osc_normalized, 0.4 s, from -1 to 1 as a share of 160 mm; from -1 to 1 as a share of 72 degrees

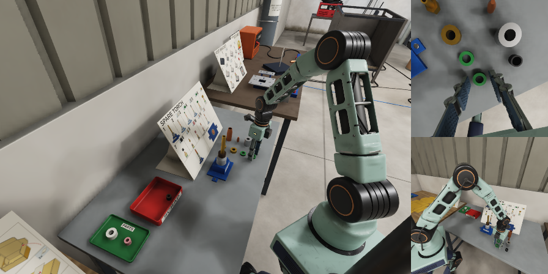R 484 -101 23, 1 1 -100, 39 -92 0, 43. Base. Camera -54 491 721, 68 -40 -62, -49 -87 3

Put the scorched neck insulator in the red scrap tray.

[0.001, 0.000, 0.255, -0.005, 0.005, 0.000, 0.21, 0.000, 0.000, 0.000]
